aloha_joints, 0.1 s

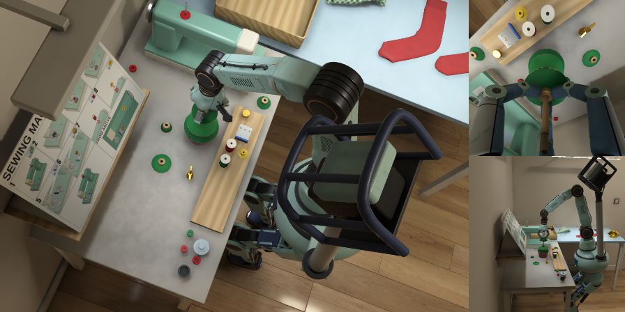R joints 12 3 122 2 46 -41, 351 -75 184, 1 -1 -100, 88 47 1, 16, tips 0 -18 132, 14 8 132, -13 7 132. Torso joints 227. Base. Camera 233 579 1637, -1 -36 -93, -93 -35 14
[0.204, 0.045, 2.126, 0.044, 0.795, -0.718, 0.11, 0.000, -0.018, 0.132, 0.014, 0.008, 0.132, -0.013, 0.007, 0.132, 0.227, 0.000, 0.000, 0.000]

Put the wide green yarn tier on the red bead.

[0.203, 0.063, 2.141, 0.045, 0.758, -0.719, 0.01, 0.000, -0.013, 0.129, 0.008, 0.004, 0.127, -0.007, 0.004, 0.129, 0.227, 0.000, 0.000, 0.000]
